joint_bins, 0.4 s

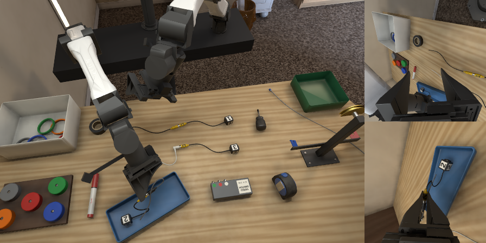R joints 18 67 40 24 87 -96, 742 -120 890, 70 28 -65, -58 -30 -76, 10. L joints 33 44 52 55 66 55, 450 -79 981, 13 -58 -80, -22 77 -60, 75. Camera 913 -13 1532, -51 7 -85, 19 98 -3

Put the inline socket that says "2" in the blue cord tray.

137 166 86 154 128 129 17 128 128 128 128 128 128 255
